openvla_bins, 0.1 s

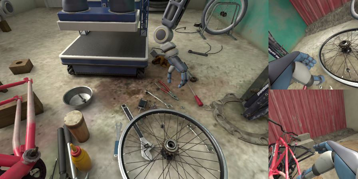R -643 -243 550, 56 78 -26, -74 33 -58, 81, tips 13 -10 103, 18 89 104, 3 90 105, -11 90 102. L 186 -30 601, -8 87 48, -77 -36 52, 38, tips 13 -14 105, 18 -65 106, 4 -65 105, -10 -65 102. Camera 598, -1 -74 -67

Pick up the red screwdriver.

128 128 128 128 128 128 255 128 128 128 128 128 128 128 128 128 128 128 128 142 128 136 131 120 117 121 128 128 128 128 128 128 128 128 128 128 128 128
